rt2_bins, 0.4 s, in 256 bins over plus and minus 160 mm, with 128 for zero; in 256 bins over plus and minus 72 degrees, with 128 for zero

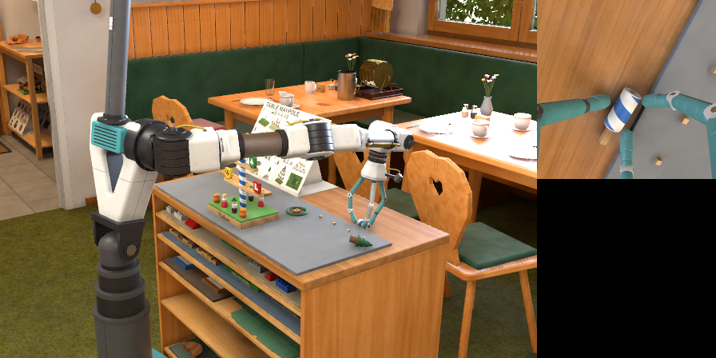R 709 -342 780, -20 6 -98, -94 29 20, 42, tips 0 -28 200, 24 13 199, -24 14 199. Base. Camera -987 -1546 1628, 68 66 -32, 69 -72 0

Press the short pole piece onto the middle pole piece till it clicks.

0 128 128 127 128 128 128 206 128 129 128 126 127 128 130 127 128 128 128 128
